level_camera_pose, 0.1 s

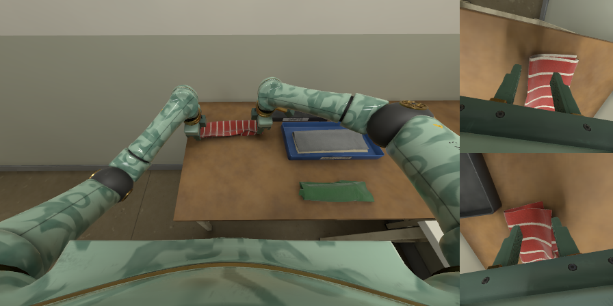R 126 497 447, 1 97 25, 2 25 -97, 44. L -131 497 412, -1 97 26, 0 -26 97, 44. Base. Head 0 58. Camera 546, 0 85 53, 100 0 0
R532624362501597525502525403044 L467624353499597526500474597044 B500500500 E500500

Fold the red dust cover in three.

R532624363501598518502518402044 L467624354499598519500481598044
